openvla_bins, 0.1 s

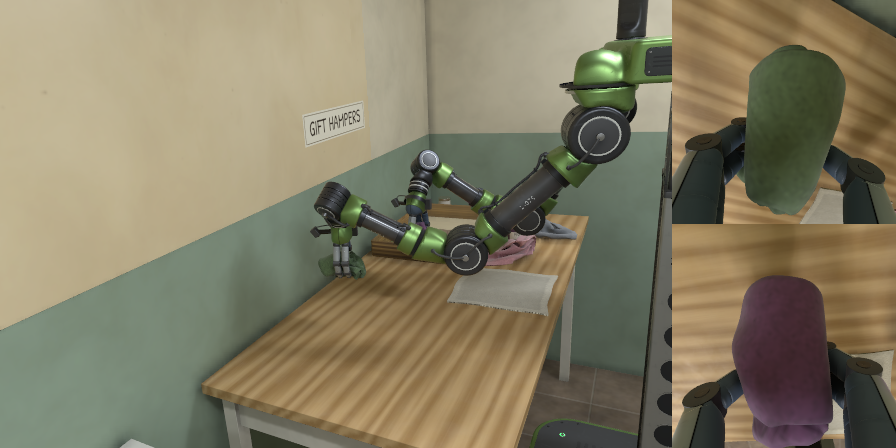R 249 51 1634, 6 97 25, 52 -24 82, 24, tips 0 -21 145, 12 20 146, -12 21 146. L 27 124 1468, 9 93 36, 21 -37 90, 25, tips 0 21 145, 12 -21 147, -12 -21 146. Base. Camera 1500, -8 -95 -29

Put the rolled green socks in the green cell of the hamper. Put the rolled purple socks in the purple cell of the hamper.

128 128 128 128 128 128 47 128 128 128 128 128 128 128 128 128 128 128 128 128 128 128 47 128 128 128 128 128 128 128 128 128 128 126 128
